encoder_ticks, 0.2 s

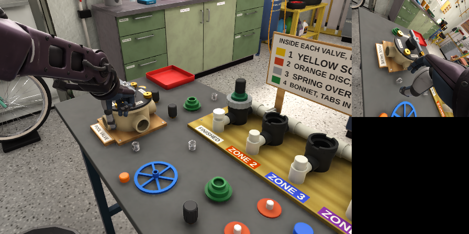R joints -50 74 13 116 62 -25 -1, 322 -339 125, 0 0 -100, 90 43 0, 46, tips 13 10 104, 20 69 105, 5 68 105, -8 34 55, -18 33 50. Torso joints 820. Base. Camera -16 -810 471, 65 54 -53, 62 -78 -5
1477,2893,2192,3369,2750,1769,2038,46,13,10,104,20,69,105,5,68,105,-8,34,55,-18,33,50,820,0,0,2048

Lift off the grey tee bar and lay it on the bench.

1712,2853,2063,3424,2628,1610,2206,45,13,10,104,20,69,105,5,68,105,-8,34,55,-18,33,49,820,0,0,2048
